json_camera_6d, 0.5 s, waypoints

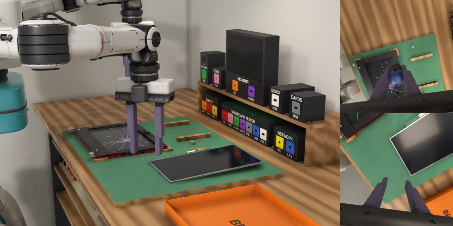R -55 83 1227, 2 97 26, 95 6 -30, 50. L -113 -122 1654, 2 97 26, 96 -9 26, 31. Base. Camera 489, -2 -97 -25
{"right": {"position": [-0.055, 0.083, 1.227], "rotation": [0.302, -0.251, 0.920, 0.953, 0.063, -0.295], "gripper": 0.050}, "left": {"position": [-0.113, -0.122, 1.654], "rotation": [-0.271, -0.241, 0.932, 0.962, -0.090, 0.256], "gripper": 0.031}, "base": [0.000, 0.000, 0.000]}

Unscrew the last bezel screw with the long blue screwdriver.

{"right": {"position": [-0.054, 0.083, 1.227], "rotation": [0.301, -0.251, 0.920, 0.953, 0.063, -0.295], "gripper": 0.050}, "left": {"position": [-0.113, -0.130, 1.653], "rotation": [-0.088, -0.252, 0.964, 0.996, -0.043, 0.080], "gripper": 0.000}, "base": [0.000, 0.000, 0.000]}
